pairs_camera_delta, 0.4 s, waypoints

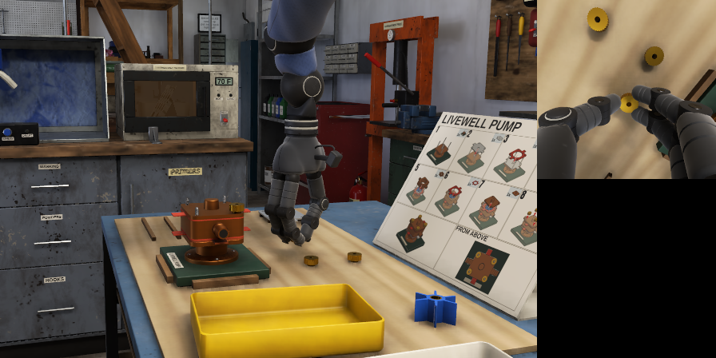R 56 96 1143, -1 99 16, -71 10 -70, 13, tips 0 -18 177, 15 16 177, -15 17 178. Base. Camera 331, 1 -99 -16

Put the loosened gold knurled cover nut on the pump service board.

position x=+0 y=+18 z=+3 rotation rx=+0.1 ry=+5.6 rz=+0.4 grip=-12 thumb thumb_x=+0 thumb_y=+2 thumb_z=-1 index index_x=+0 index_y=-1 index_z=+0 middle middle_x=+0 middle_y=-2 middle_z=+0 | base forward=+0 left=+0 turn_left=+0.0
